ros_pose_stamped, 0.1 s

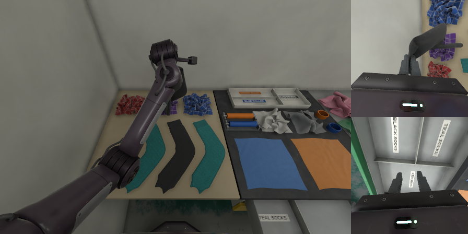R 85 -505 862, 3 -17 -98, 98 18 0, 36. L 715 16 1136, 78 -7 -63, -61 18 -77, 4. Base. Head 0 49. Camera 131 -3 1466, 66 0 -75, 0 -100 0
right_pose: {position: {x: 0.0852, y: -0.5047, z: 0.8623}, orientation: {x: 0.639, y: 0.765, z: -0.056, w: 0.066}}
right_gripper: {position: 0.0358}
left_pose: {position: {x: 0.7148, y: 0.0157, z: 1.1356}, orientation: {x: -0.566, y: 0.702, z: -0.302, w: 0.309}}
left_gripper: {position: 0.0039}
base: {forward: 0.0000, left: 0.0000, turn_left: 0.000}
head: {pan: 0.001, tilt: 0.849}

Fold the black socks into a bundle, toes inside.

left_pose: {position: {x: 0.7183, y: -0.0008, z: 1.1327}, orientation: {x: -0.568, y: 0.704, z: -0.298, w: 0.306}}
left_gripper: {position: 0.0038}
base: {forward: -0.0001, left: 0.0000, turn_left: 0.000}
